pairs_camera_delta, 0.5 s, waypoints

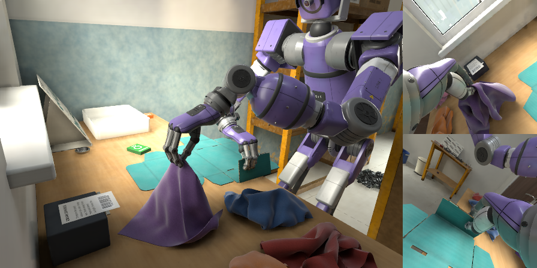R 158 100 831, 17 98 8, 55 -3 -84, 0, tips 15 40 124, 20 52 125, 4 52 125, -12 52 121. L -49 57 603, -17 95 26, 89 4 44, 0, tips 16 -43 122, 20 -58 124, 4 -57 124, -13 -56 122. Base. Camera 1155, 2 -94 -33

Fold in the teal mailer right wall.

R: position x=+0 y=+0 z=+0 rotation rx=+0.1 ry=+0.7 rz=+0.1 thumb thumb_x=+2 thumb_y=+24 thumb_z=-11 index index_x=-1 index_y=-20 index_z=-11 middle middle_x=+0 middle_y=-3 middle_z=-1 ring ring_x=+0 ring_y=-1 ring_z=-1 | L: position x=-2 y=-18 z=-75 thumb thumb_x=+1 thumb_y=-11 thumb_z=-4 index index_x=+0 index_y=+9 index_z=-3 middle middle_x=+0 middle_y=+2 middle_z=-1 ring ring_x=+0 ring_y=+0 ring_z=+0 | base forward=+0 left=+0 turn_left=+0.0
